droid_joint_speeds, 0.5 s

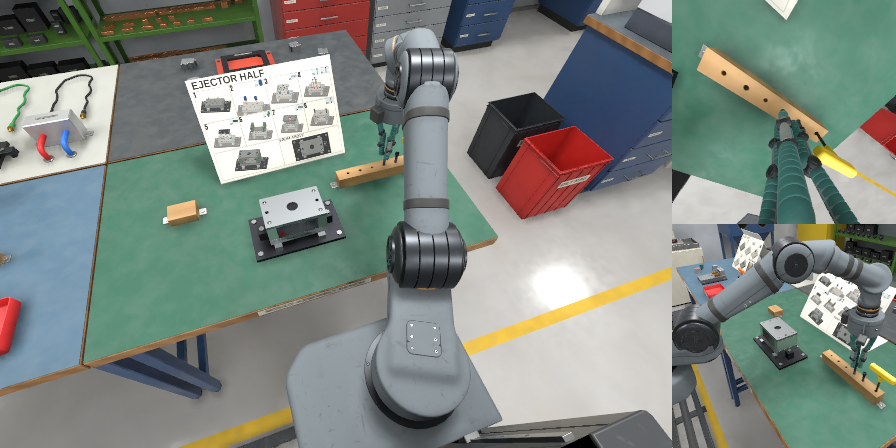R joints 26 -6 51 65 -21 74 -120, 649 -224 91, 1 0 -100, 98 -18 1, 12. Torso joints 775. Base. Camera 9 146 748, 54 -18 -82, -31 -95 0

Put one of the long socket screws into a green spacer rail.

[-0.01, -0.02, -0.17, -0.14, -0.14, 0.39, -0.23, 0.97, 0.000, 0.000, 0.000, 0.000]
